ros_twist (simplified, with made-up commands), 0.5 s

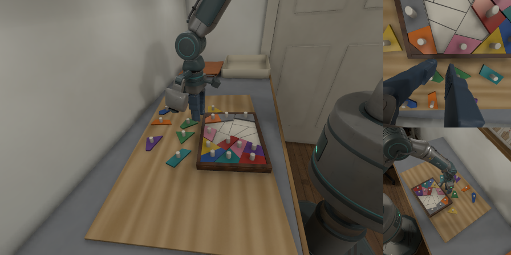R 556 173 76, 0 1 -100, -21 98 1, 23. Base. Camera 222 606 428, 52 -62 -59, -80 -59 -8

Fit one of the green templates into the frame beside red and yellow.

twist: {linear: {x: 0.106, y: -0.021, z: -0.038}, angular: {x: -0.02, y: -0.01, z: -0.37}}
gripper: {position: 0.023}
cmd_vel: {linear: {x: 0.000, y: 0.000}, angular: {z: 0.000}}
